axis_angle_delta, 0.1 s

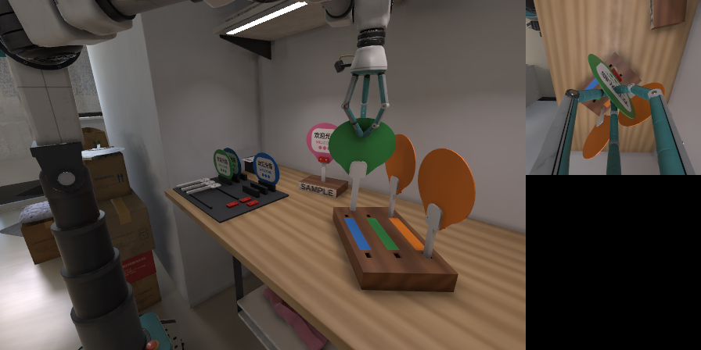R 616 -471 1106, 0 0 -100, 86 -51 0, 0, tips 0 -3 198, 7 4 198, -3 4 199. Base. Camera 5 -786 1209, 61 73 -31, 76 -65 -4

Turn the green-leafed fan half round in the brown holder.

position: 1.4 -1.2 0.0; rotation: 0.00 0.00 -1.00 32.5; gripper: 2.2; thumb: 0.0 1.7 -0.7; index: -2.0 -1.1 -1.0; middle: 2.3 -1.6 -1.3
base: 0.0 0.0 0.0
